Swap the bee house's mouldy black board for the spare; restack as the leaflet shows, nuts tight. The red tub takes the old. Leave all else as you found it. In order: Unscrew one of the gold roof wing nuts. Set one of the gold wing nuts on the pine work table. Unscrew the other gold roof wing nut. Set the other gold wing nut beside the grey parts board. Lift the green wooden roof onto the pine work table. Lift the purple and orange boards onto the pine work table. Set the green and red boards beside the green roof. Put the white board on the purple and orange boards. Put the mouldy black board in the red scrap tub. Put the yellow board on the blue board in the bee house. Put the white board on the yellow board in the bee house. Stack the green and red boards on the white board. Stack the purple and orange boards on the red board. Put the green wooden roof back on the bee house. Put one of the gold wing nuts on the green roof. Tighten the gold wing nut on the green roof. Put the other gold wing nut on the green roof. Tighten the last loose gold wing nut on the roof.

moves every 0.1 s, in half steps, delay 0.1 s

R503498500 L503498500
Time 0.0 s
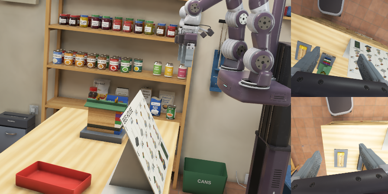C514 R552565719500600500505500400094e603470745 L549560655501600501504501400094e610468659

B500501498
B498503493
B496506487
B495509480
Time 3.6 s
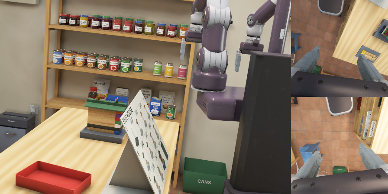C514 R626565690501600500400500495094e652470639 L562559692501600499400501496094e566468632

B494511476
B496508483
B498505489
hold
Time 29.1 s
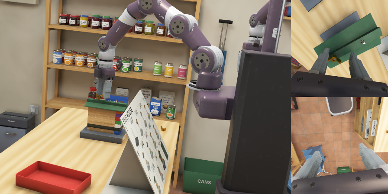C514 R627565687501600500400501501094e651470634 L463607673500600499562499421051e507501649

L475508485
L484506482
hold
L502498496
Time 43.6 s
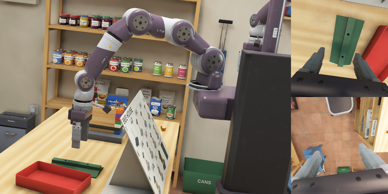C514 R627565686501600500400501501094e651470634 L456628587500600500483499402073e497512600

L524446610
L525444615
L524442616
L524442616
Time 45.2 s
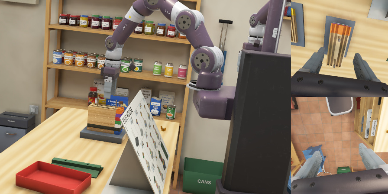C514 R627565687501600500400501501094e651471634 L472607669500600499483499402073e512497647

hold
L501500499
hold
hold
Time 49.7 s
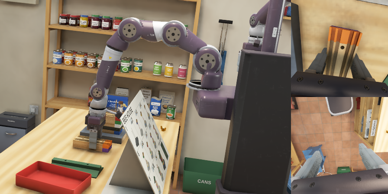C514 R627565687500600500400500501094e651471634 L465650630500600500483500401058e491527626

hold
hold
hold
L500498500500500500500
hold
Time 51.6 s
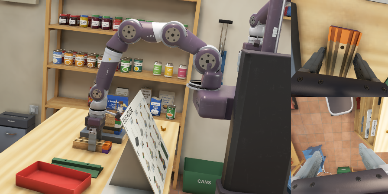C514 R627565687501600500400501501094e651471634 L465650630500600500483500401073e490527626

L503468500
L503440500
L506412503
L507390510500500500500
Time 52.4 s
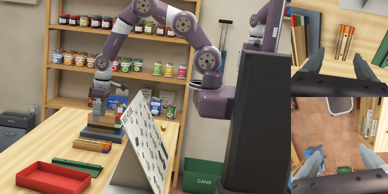C514 R627565687501600500400501501094e651471634 L466615636499600500483500401073e504498628

L511418554
L515442570
L518470586
L519488593501498499500
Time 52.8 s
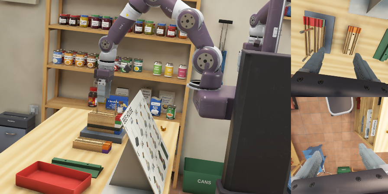C514 R627565687501600500400501501094e651471634 L469603650499600500483500401073e512491635

L519498596
L518506583
L515516565
L511526542
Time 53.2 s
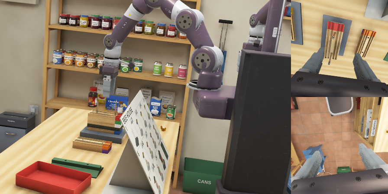C514 R627565687501600500400501501094e651471634 L472604667500600500484500401073e513494644

L505532520
L503528506
hold
hold
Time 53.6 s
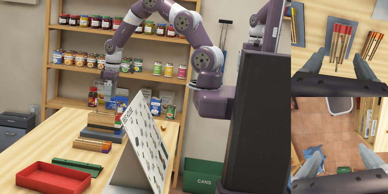C514 R627565687501600500400501501094e651471634 L472610670500600500484500401073e511498647

hold
L503498497
L503508497
L502526496499502501500
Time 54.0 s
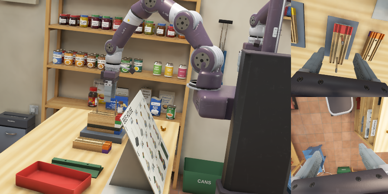C514 R627565687500600500400500501094e651471634 L472610670500600500484500401073e511498647

L500548497
L501570499
L501574499
L503566497
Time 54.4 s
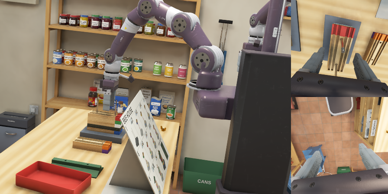C514 R627565687500600500400500501094e651471634 L472623670500600499483499402073e506507650

L503550497
L503534497
L501518499
L501506499
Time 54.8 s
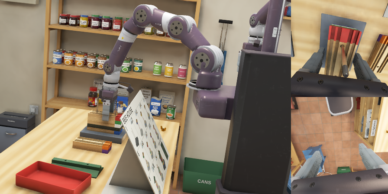C514 R627565687500600500400500501094e651471634 L472632669500600499483499401073e504513652

hold
hold
hold
L501498499500500500474
L503496500501500499500
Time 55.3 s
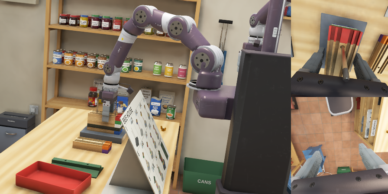C514 R627565687501600500400501501094e651471634 L472632669500600500483500401061e504514652

hold
hold
hold
L501494499
L503478497
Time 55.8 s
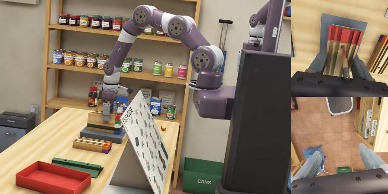C514 R627565687501600500400501501094e651471634 L472632670500600500483500401058e504513651

L503458497
L503438497
L503424497
L503418497
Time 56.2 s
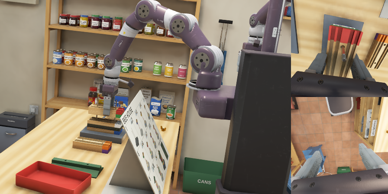C514 R627565687501600500400501501094e651471634 L472621670500600500483500402058e507505649

L503420497
L503424497
L503430494
L500442482
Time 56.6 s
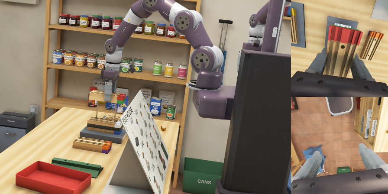C514 R627565687501600500400501501094e651471634 L472605669500600500483500402058e513495646

L496458466
L493478444
L488494427
L485508406
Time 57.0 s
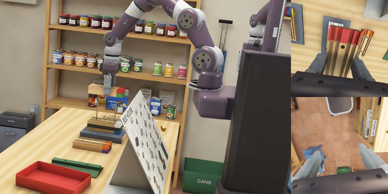C514 R627565687500600500400500501094e651471634 L471600659500600501483501402058e514491639

L483520391499500501500
L482538390
L483556394
L484568399
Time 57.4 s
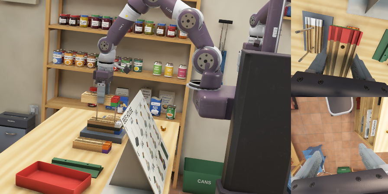C514 R627565687500600500400500501094e651471634 L466608637500600501483501402058e508494628

L485576400
L484578401
L485576403
L486570413
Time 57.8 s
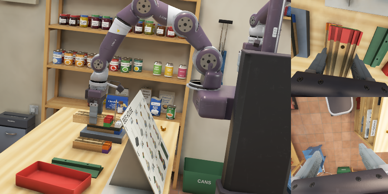C514 R627565687500600500400500501094e651471634 L463624617501600501483501402058e499506617

L490566429
L491572451
L496578471
L499574487
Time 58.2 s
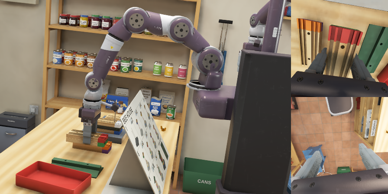C514 R627565687500600500400500501094e651471634 L461640606500600501483501402058e493520609

L500564497
L500546500
L501528501
L503512500
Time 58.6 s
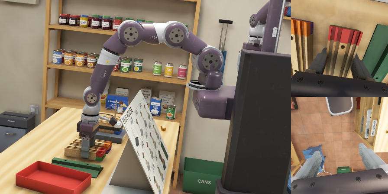C514 R627565687500600500400500501094e651471634 L461650606500600500483500402058e490529608

hold
hold
hold
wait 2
L501498501500502500514
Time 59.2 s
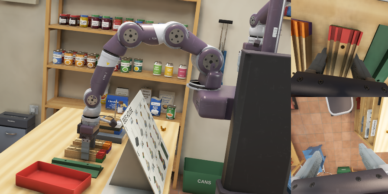C514 R627565687501600500400501501094e651471634 L461651605500600500483500402058e490529608

hold
hold
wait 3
L503488500
L503468500
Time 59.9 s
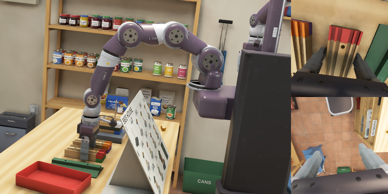C514 R627565687501600500400501501094e651471634 L461651606500600500482500402072e490529609

L503442500
L504422504
L506414519
L511418539
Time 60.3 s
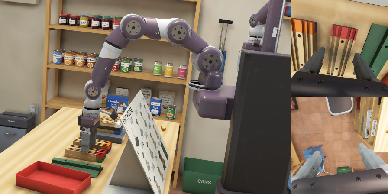C514 R627565687501600500400501501094e651471634 L461638606499600500482500402072e494516610

L512420562
L516416580500498497500
L517412590
L521410595
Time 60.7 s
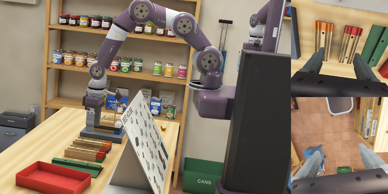C514 R627565687501600500400501501094e651471634 L463621620499600500483500401072e502502620

L522416596
L522426599
L522446604
L521470613
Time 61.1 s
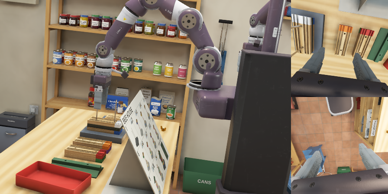C514 R627565687501600500400501501094e651471634 L467605640500600499483499401072e511492631

L521488613
L521498607
L518506589
L514516566
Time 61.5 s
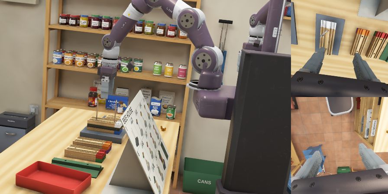C514 R627565687501600500400501501094e651471634 L471603662500600499483499401072e513494643

L511524542
L506532519
L503528506
hold
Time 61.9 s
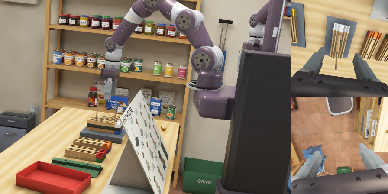C514 R627565687500600500400500501094e651471634 L472609670501600499483500401072e512498647

hold
hold
hold
hold
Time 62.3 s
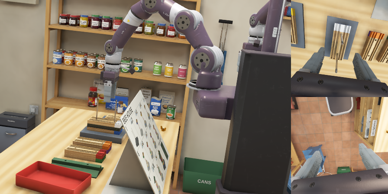C514 R627565687500600500400500501094e651471634 L472610670500600500483500402072e512498647

L501516499
L501534499501500501500
L501556499
L500568497
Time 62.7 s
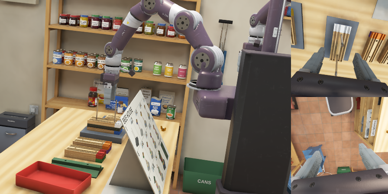C514 R627565687500600500400500501094e651471634 L472615670500600500483500402072e509503648

L501570499
L501562499
Re500502500 L501554499e478538514
L503546497
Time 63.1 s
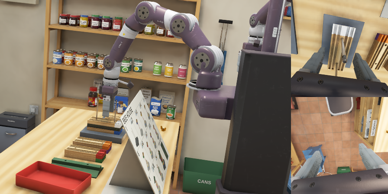C514 R627565687500600500400500501094e651471634 L472629670500600500483500402072e504513651

L503534497
L501522499
L501512499
L501502499
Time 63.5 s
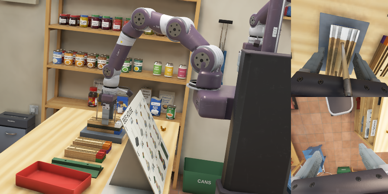C514 R627565687500600500400500501094e651471634 L472636669500600500483500401072e502517652

hold
hold
L501498499499500501474
L501496499
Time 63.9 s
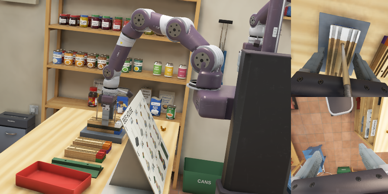C514 R627565687501600500400501501094e651471634 L472636669500600500483500401060e502517652

hold
hold
hold
L503494497
L503478497
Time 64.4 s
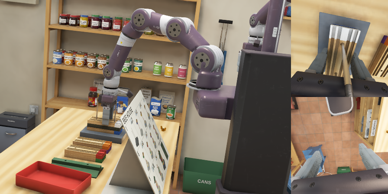C514 R627565687501600500400501501094e651471634 L472636669499600500483499402057e502517653

L503458497
L503440497
L501428499
L503422497
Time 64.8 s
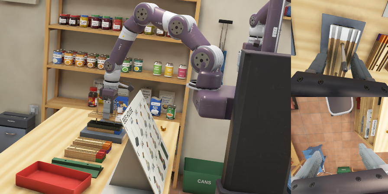C514 R627565687501600500400501501094e651471634 L472625669499600500483500402057e506508651

L503420497
L503422497
L503424497
L502430493
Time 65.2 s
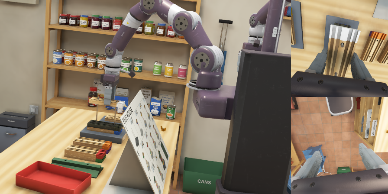C514 R627565687501600500400501501094e651471634 L472609669499600500483500402057e512497647

L501440486
L497460470
L491478451
L488494430
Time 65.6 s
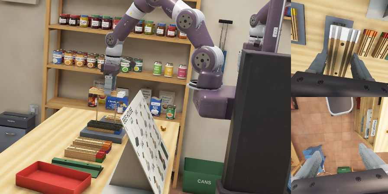C514 R627565687500600500400500501094e651471634 L471601664499600500483500402057e514491642

L486504416
L485518411
L487536414
L488558424
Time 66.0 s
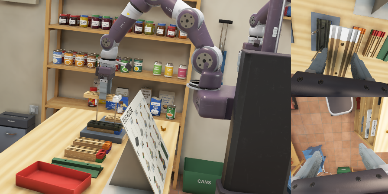C514 R627565687500600500400500501094e651471634 L468605647500600500483500402057e510492633

L489574437
L490590441
L490598444
L493598453
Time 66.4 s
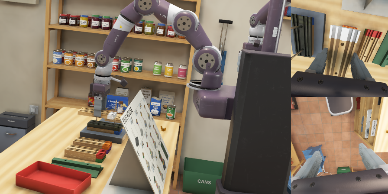C514 R627565687500600500400500501094e651471634 L465623634500600500483500402057e500504628

L495590467
L498578483
L500562494
L503544500
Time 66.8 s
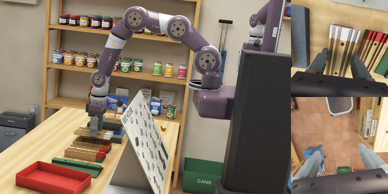C514 R627565687500600500400500501094e651471634 L464639629500600500483500401057e494518626

L504528502
L501514501
hold
hold
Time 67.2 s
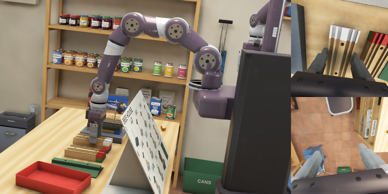C514 R627565687500600500400500501094e651471634 L464643630499600500483500401057e493521626

hold
L501500499500500500515
hold
hold
hold
